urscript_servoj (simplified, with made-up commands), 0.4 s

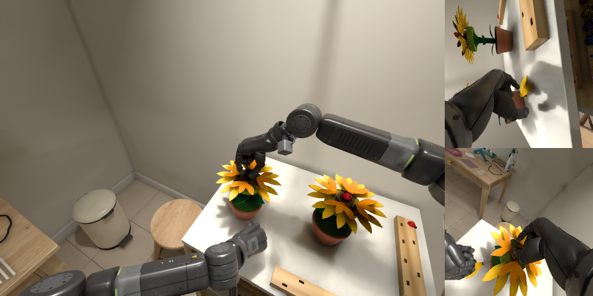R joints 72 62 -72 104 95 -56 -9, 464 -212 1022, -7 11 -99, 66 75 4, 5, tips 15 33 124, 16 61 125, 6 44 75, -10 40 66, -21 39 60. L joints 48 4 -94 94 2 -49 2, 370 -189 837, 69 -5 -72, 7 100 0, 32, tips 15 -14 124, 15 -79 126, 6 -43 75, -10 -40 66, -22 -39 60. Torso joints 362. Base. Head -16 39. Camera 76 -26 1465, 74 -21 -64, -28 -96 0
right: servoj([1.2551, 1.0759, -1.2609, 1.8151, 1.6549, -0.9699, -0.1605])
right: rq_move(242)
right: set_thumb([0.015, 0.033, 0.124])
right: set_index([0.016, 0.061, 0.125])
right: set_middle([0.006, 0.044, 0.075])
right: set_ring([-0.010, 0.040, 0.066])
right: set_little([-0.021, 0.039, 0.060])
left: servoj([0.8329, 0.0733, -1.6461, 1.6389, 0.0333, -0.8638, 0.0333])
left: rq_move(169)
left: set_thumb([0.015, -0.014, 0.124])
left: set_index([0.015, -0.079, 0.126])
left: set_middle([0.006, -0.043, 0.075])
left: set_ring([-0.010, -0.040, 0.066])
left: set_little([-0.022, -0.039, 0.060])
set_torso([0.362])
set_base([0.000, 0.000, 0.0000])
set_head([-0.2806, 0.6822])

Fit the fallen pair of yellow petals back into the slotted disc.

right: rq_move(243)
right: set_index([0.015, 0.062, 0.125])
right: set_middle([0.006, 0.043, 0.074])
right: set_ring([-0.010, 0.041, 0.066])
right: set_little([-0.021, 0.039, 0.059])
left: servoj([0.8462, 0.0598, -1.6303, 1.6471, 0.0663, -0.8969, 0.0300])
left: rq_move(211)
left: set_thumb([0.015, -0.023, 0.124])
left: set_index([0.015, -0.070, 0.126])
left: set_middle([0.006, -0.043, 0.074])
left: set_little([-0.021, -0.039, 0.060])
